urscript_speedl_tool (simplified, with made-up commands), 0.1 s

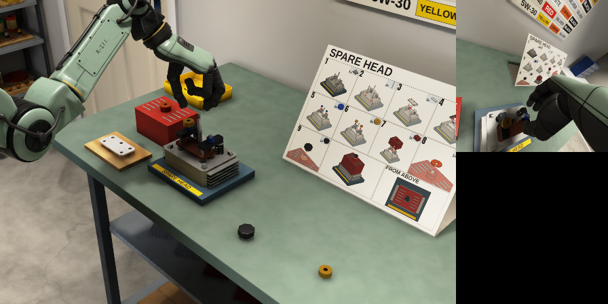R -75 584 1152, 1 100 0, 100 -1 -1, 34, tips 19 30 148, 31 82 150, 8 83 150, -13 48 79. Base. Camera 785, 0 53 85, 100 0 0

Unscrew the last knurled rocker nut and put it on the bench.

speedl(in_tool([0.064, -0.058, 0.040, 0.07, 0.02, 0.19]), a=5)
rq_move(180)
set_thumb([0.000, 0.000, 0.000])
set_index([0.000, 0.000, 0.000])
set_middle([0.000, 0.000, 0.000])
set_ring([0.000, 0.000, 0.000])
set_base([0.000, 0.000, 0.00])
